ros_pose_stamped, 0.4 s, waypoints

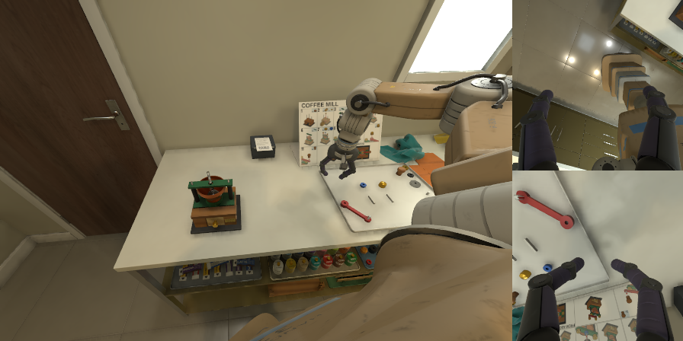R 326 -584 120, 6 -12 -99, 83 56 -2, 38, tips 0 -28 146, 0 27 146. L 317 297 438, 0 0 -100, 0 -100 0, 126, tips 0 75 146, 0 -74 147. Base. Head -36 42. Camera 87 -51 593, 60 -43 -67, -58 -81 0
right_pose: {position: {x: 0.3256, y: -0.5837, z: 0.1196}, orientation: {x: 0.465, y: 0.883, z: -0.039, w: 0.056}}
right_gripper: {position: 0.0383}
right_thumb: {thumb_x: 0.0000, thumb_y: -0.0275, thumb_z: 0.1459}
right_index: {index_x: 0.0000, index_y: 0.0273, index_z: 0.1464}
left_pose: {position: {x: 0.3172, y: 0.2968, z: 0.4382}, orientation: {x: -1.000, y: 0.000, z: 0.001, w: 0.001}}
left_gripper: {position: 0.1261}
left_thumb: {thumb_x: 0.0000, thumb_y: 0.0746, thumb_z: 0.1460}
left_index: {index_x: 0.0000, index_y: -0.0740, index_z: 0.1466}
base: {forward: 0.0000, left: 0.0000, turn_left: 0.000}
head: {pan: -0.623, tilt: 0.729}

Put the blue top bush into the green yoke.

right_pose: {position: {x: 0.2849, y: -0.6881, z: 0.0931}, orientation: {x: 0.680, y: 0.728, z: -0.065, w: 0.061}}
right_gripper: {position: 0.0386}
right_index: {index_x: 0.0000, index_y: 0.0277, index_z: 0.1462}
left_pose: {position: {x: 0.3170, y: 0.2968, z: 0.4381}, orientation: {x: -1.000, y: 0.000, z: 0.001, w: 0.000}}
